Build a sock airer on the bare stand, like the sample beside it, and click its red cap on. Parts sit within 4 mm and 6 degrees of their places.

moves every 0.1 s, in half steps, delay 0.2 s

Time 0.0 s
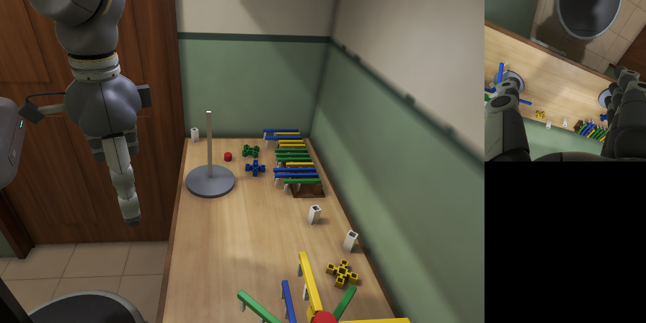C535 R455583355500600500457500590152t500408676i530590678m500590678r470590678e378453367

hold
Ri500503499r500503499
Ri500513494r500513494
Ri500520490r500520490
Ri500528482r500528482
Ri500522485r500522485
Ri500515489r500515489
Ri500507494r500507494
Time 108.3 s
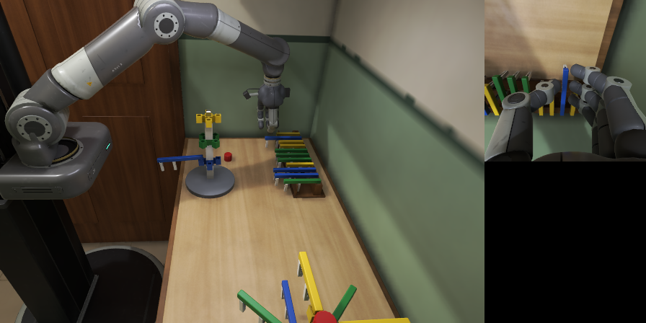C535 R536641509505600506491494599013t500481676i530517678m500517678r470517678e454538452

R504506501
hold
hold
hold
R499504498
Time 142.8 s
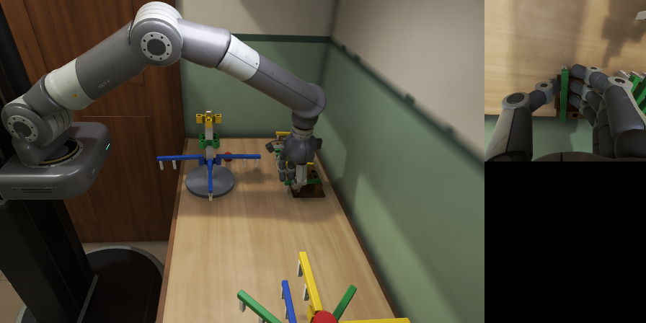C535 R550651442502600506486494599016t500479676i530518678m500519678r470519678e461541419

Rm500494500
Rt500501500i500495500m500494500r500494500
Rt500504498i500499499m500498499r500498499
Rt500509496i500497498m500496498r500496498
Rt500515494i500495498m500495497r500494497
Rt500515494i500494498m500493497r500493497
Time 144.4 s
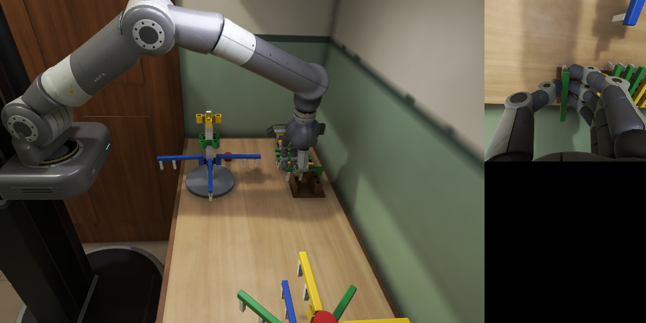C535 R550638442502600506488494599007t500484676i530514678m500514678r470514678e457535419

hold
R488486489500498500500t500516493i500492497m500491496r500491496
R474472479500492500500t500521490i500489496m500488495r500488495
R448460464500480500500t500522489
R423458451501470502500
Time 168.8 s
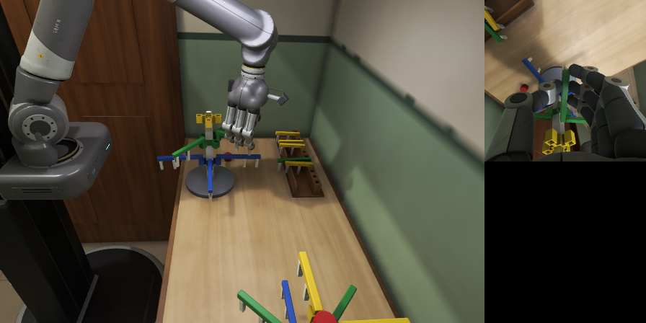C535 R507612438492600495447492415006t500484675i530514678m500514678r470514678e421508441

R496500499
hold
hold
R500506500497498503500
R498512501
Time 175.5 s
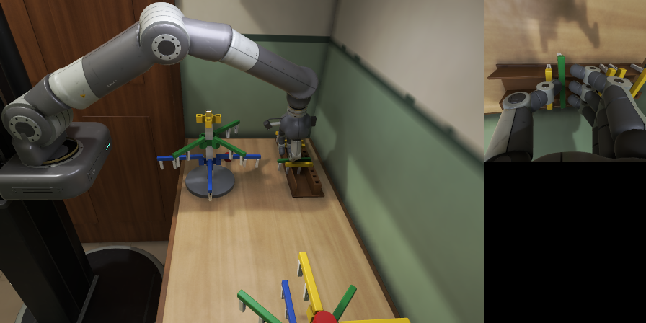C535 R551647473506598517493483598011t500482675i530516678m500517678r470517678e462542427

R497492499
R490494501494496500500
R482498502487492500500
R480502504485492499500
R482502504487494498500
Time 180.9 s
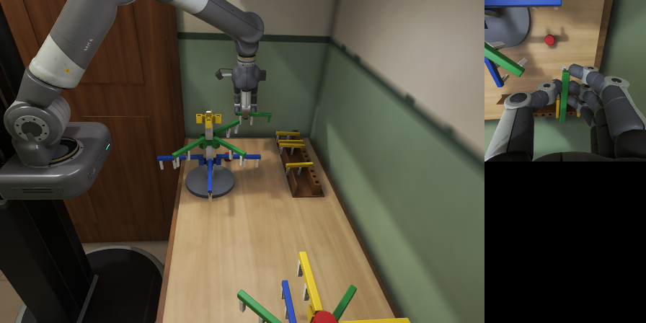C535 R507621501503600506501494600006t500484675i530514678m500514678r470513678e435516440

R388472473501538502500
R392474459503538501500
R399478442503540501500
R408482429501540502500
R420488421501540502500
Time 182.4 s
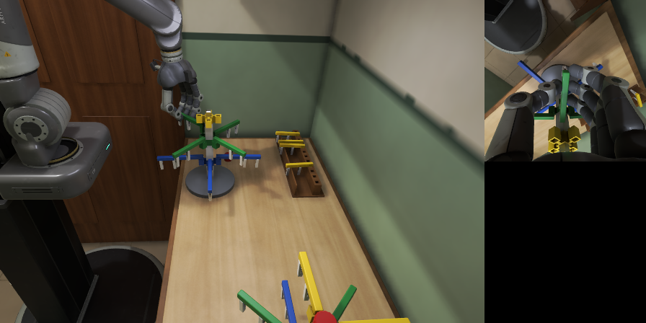C535 R459612473508600506562491578006t500484675i530514678m500514678r470513678e378496426

R500512500499500498500
R500514500
R500516500
R502518499
R500520500
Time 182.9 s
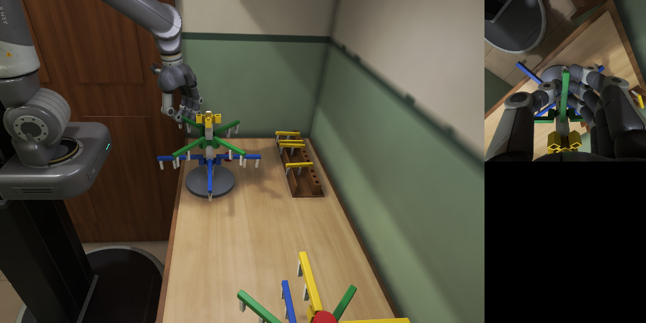C535 R459615473509599505562490578006t500484675i530514678m500514678r470513678e379496426

R500518500
R500510500
hold
hold
hold
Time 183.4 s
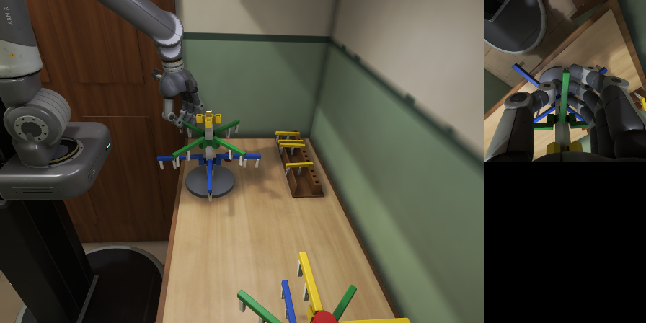C535 R459619473509599505562490578006t500484675i530514678m500514678r470513678e382496427

R500500500t500515493i500492497m500492497r500491496
Rt500504498i500498499m500498499r500497499
Rt500499500i500501500m500501500r500501500
Rt500498500i500502500m500502500r500502500
Rt500497500i500503500m500503500r500504500
Rt500497500i500504500m500504500r500504500
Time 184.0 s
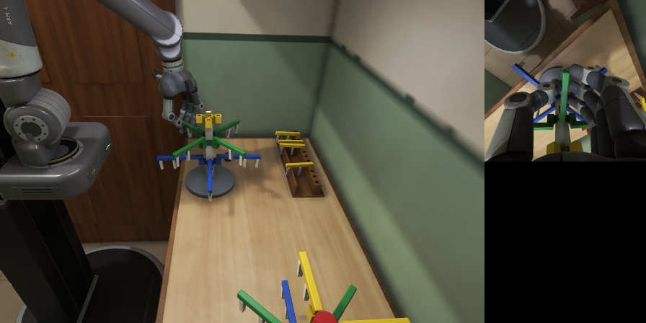C535 R459619473509599506562490578008t500483675i530515678m500515678r470514678e382496427

Rt500497500
Rr500503500
hold
Rt500499500m500501500
R500496500
R500480500
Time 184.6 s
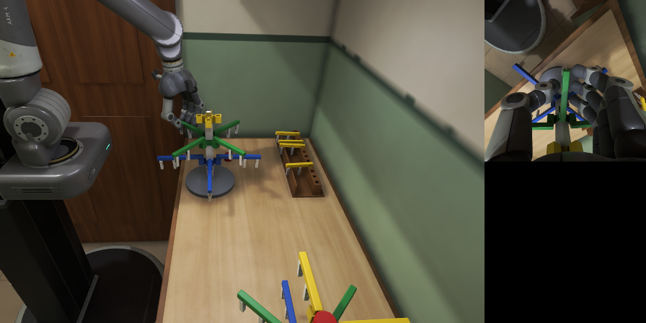C535 R459619473509599506562490578017t500479676i530520678m500519678r470520678e382496427

R501466502t500499500
R506470511
R521482525
R551496542
R580506552
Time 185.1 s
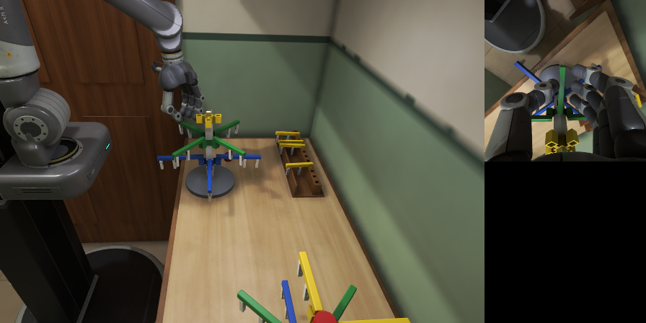C535 R460613475509599506562490578019t500478676i530520678m500520678r470520678e380496426

R599514554
R606516554
R608518553502500499500
R607520552502498499500
R608522549501488497500
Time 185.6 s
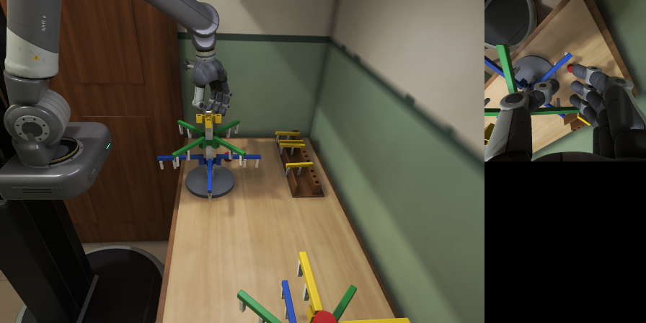C535 R484616489508600505562491578019t500478676i530520678m500520678r470520678e405500433

R608524549499478496500
R608526549499470496500
R610528548499464498500
R608532547499460498500
R605534546499460496500
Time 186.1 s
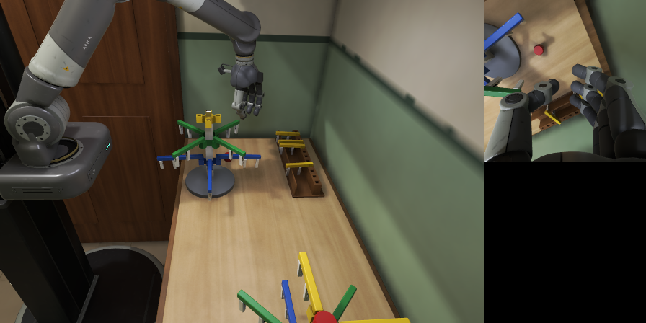C535 R513622503507600505547492588019t500478676i530520678m500520678r470520678e433515442

R596538543499462496500
R588540539501464496500
R580546533501464496500
R569552530499464496500
R557554526499470496500
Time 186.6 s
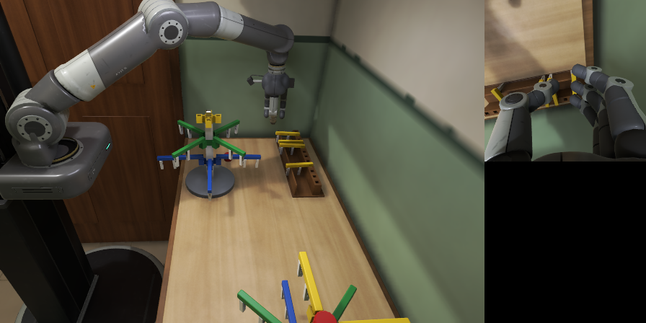C535 R540633514505600506513493599019t500478676i530520678m500520678r470520678e455541453

R535548516501480496500
R516538505501490496500
R506518500
R503504501
hold
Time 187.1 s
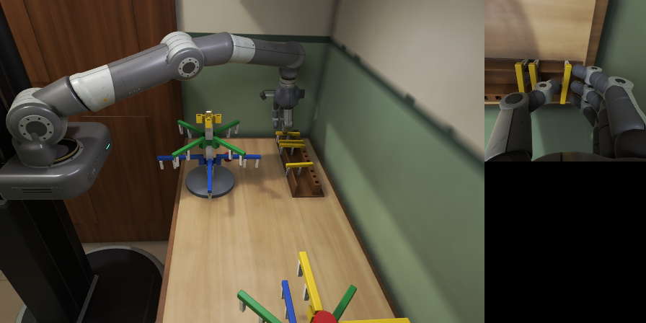C535 R550645519506600506493494600019t500478676i530520678m500520678r470520678e463564461

hold
hold
R501506504501508502500t500501500i500499500m500499500r500499500
R502514506501514504500t500502499i500498499m500498499r500498499
R502520506499510504500t500506498i500496499m500496499r500496499
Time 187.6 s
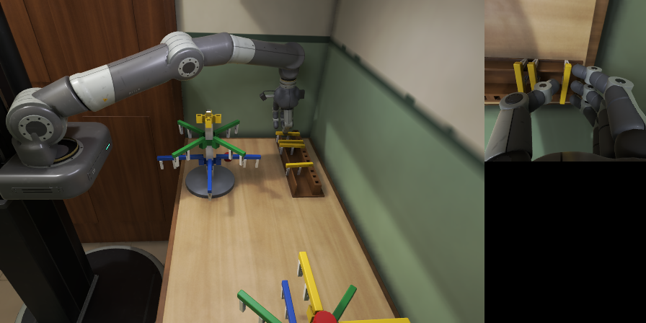C535 R550645519506600507494494600019t500478676i530520678m500520678r470520678e463564461

R503520503499506503500t500501500i500499500m500499500r500499500
R501518502500502500500t500504499i500498500m500498500r500498500
R500516500t500498501i500502500m500501500r500501500
R499510498i500501500m500501500r500501500
Rt500498501
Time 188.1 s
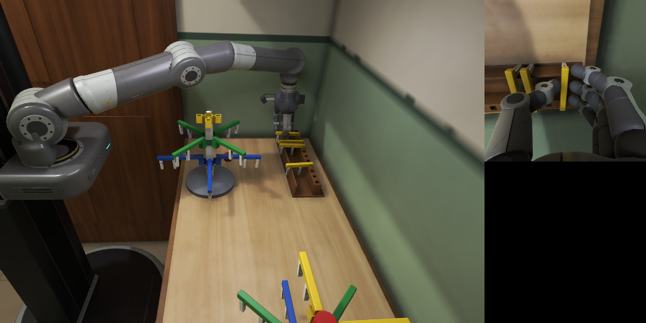C535 R551650520505600506501494600013t500481675i530517678m500517678r470517678e464570464

hold
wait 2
Rt500504500i500497500m500497500r500496500
Ri500496500m500496500
Rt500504500i500496500m500496500r500496500
Rt500501500i500496500m500496500r500496500
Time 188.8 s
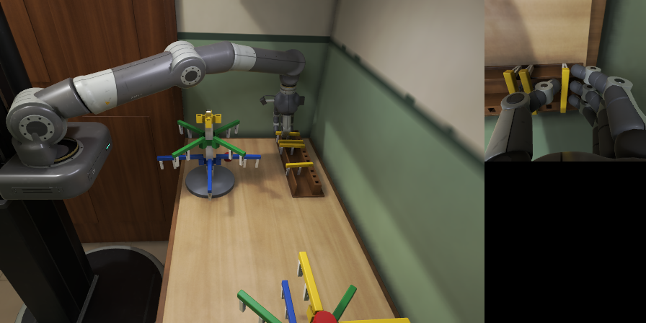C535 R551651520505600506501494600013t500481676i530517678m500517678r470517678e464570463

Rt500499500i500501500m500495500r500495500
Rt500501500i500500499m500500499r500500499
Rt500507498i500498499m500499499r500499499
Rt500512495i500495498m500497498r500497498
R500498500t500514494i500493498m500494498r500494498
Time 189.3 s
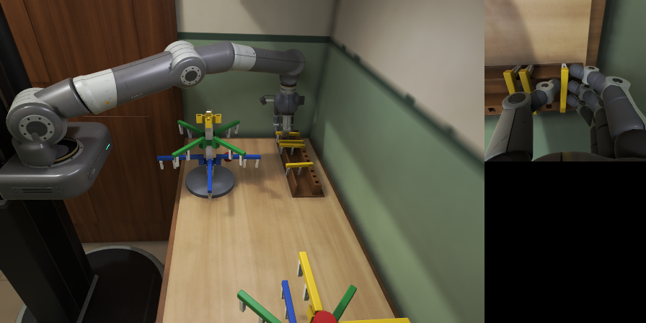C535 R551651520505600506501494600010t500481676i530515677m500514678r470514678e464570463

R501488497500496500500
R501474496500492500500t500512495r500493498
R499456496m500494498
R499446498500498500500
R500448500
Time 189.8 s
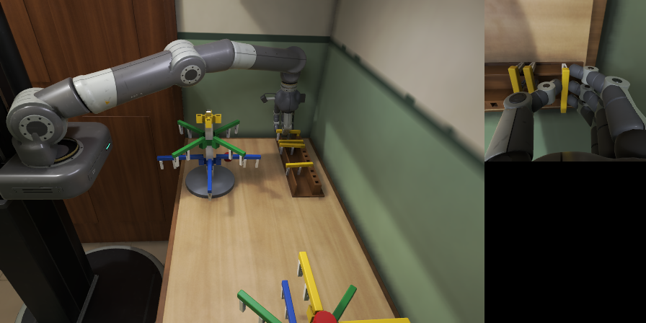C535 R551647519504600506497494600007t500484675i530514677m500514678r470514678e464569463

R500456500
R500474500
R500490500
hold
hold
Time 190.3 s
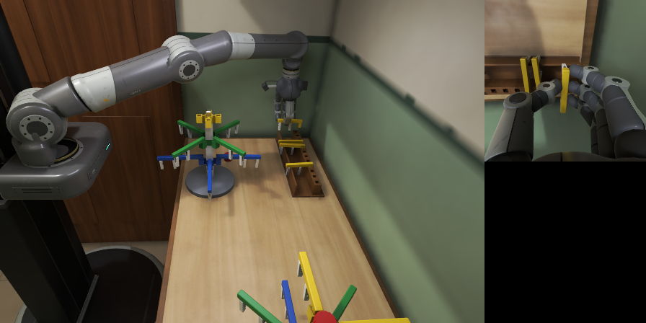C535 R551637519505600507497494600007t500484675i530514677m500514678r470514678e463567464

B499500500
B490500500
B477500500
B468500500
B471500500
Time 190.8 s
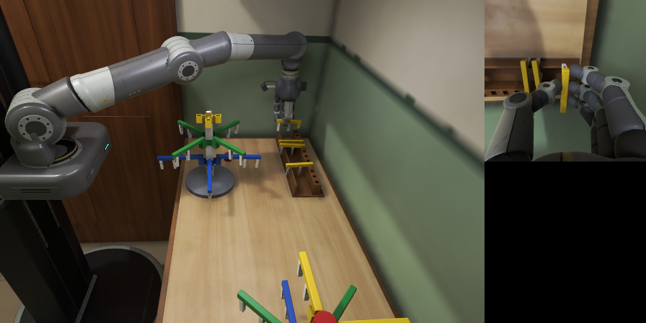C535 R549637519504600506497494600007t500484675i530514677m500514678r470514678e462567464

B484500500
hold
R504504499500500500500
hold
hold
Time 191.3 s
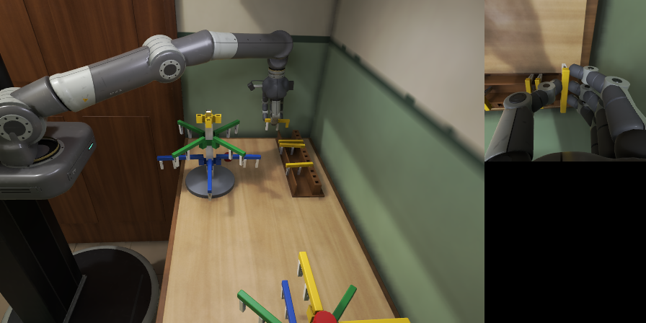C535 R539637519505600506497494600007t500484675i530514677m500514678r470514678e450567463

hold
hold
hold
R491478499
R482456495t500517492i500490496m500491496r500490496
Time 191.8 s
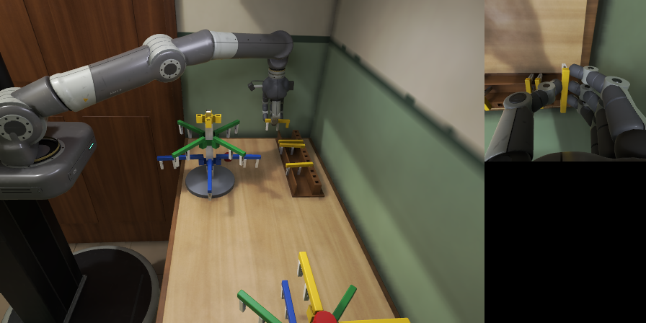C535 R538637519505600506497494600007t500484675i530514677m500514678r470514678e451566463

R465444490t500520491i500488495m500489496r500489495
R451450486500498500500
R444452484t500520491
R432450478
R423450470501498502500
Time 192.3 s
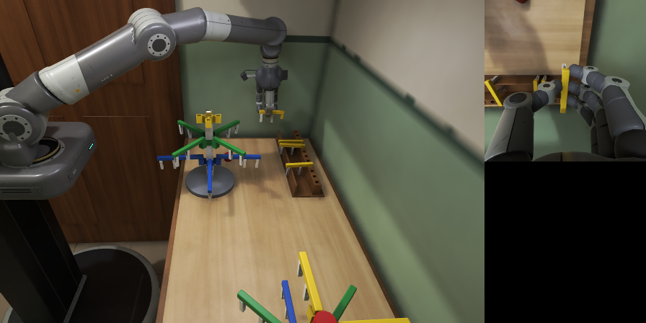C535 R530626517505600507496494600006t500484675i530514677m500513677r470513677e446550458

R412450463
R406452455501498502500
R398452445501498502500
R397452436501496502500
R400454431
